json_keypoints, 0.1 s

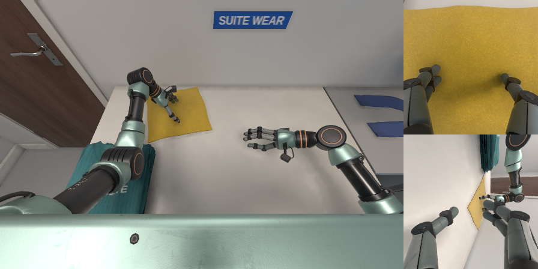R 409 -183 901, 21 87 -44, 10 43 90, 45, tips 0 -31 146, 12 31 147, -12 30 147. L 634 128 820, 14 -43 -89, -98 -21 -5, 110, tips 0 64 145, 12 -63 147, -12 -63 146. Base. Head 0 58. Camera 122 -1 1409, 53 0 -85, 0 -100 0
{"right": {"points": [383.5, -287.9, 954.0, 405.4, -196.8, 872.3, 412.1, -169.3, 930.5], "thumb": [0.0, -31.4, 145.8], "index": [11.5, 30.6, 146.8], "middle": [-11.5, 30.2, 147.0]}, "left": {"points": [618.2, 179.3, 927.2, 570.8, 114.8, 816.6, 698.0, 141.7, 823.1], "thumb": [0.0, 64.2, 145.2], "index": [11.5, -62.7, 147.0], "middle": [-11.5, -63.3, 146.5]}, "base": [0.0, 0.0, 0.000], "head": [-0.001, 1.011]}

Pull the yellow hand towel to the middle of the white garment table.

{"right": {"points": [383.7, -288.0, 953.9, 405.6, -197.1, 872.1, 412.3, -169.4, 930.5], "thumb": [0.0, -31.6, 145.8], "index": [11.5, 30.0, 146.8], "middle": [-11.5, 30.4, 147.0]}, "left": {"points": [618.8, 164.1, 925.3, 569.6, 101.5, 814.7, 696.6, 123.7, 821.0], "thumb": [0.0, 63.4, 145.6], "index": [11.5, -63.0, 147.0], "middle": [-11.5, -62.6, 146.7]}, "base": [-0.1, 0.0, 0.000]}
